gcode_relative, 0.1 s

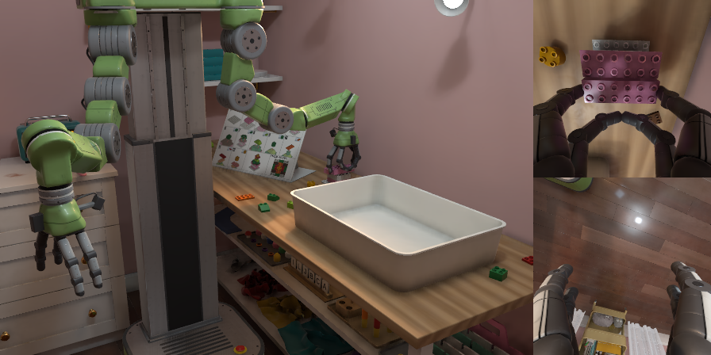R 587 -436 158, 0 0 -100, 94 35 0, 126, tips 18 -74 147, 18 74 147, -18 74 147, -18 -74 147. L 67 623 72, 1 1 -100, -2 100 1, 89, tips 19 50 146, 18 -54 146, -18 -6 139, -18 6 139. Base. Camera 1541 -514 627, -84 45 -30, 48 88 -1

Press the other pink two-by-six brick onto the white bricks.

T2 G91 G1 X-0.4 Y-0.2 Z-0.3 A0.0 B0.0 C0.0 S73.6
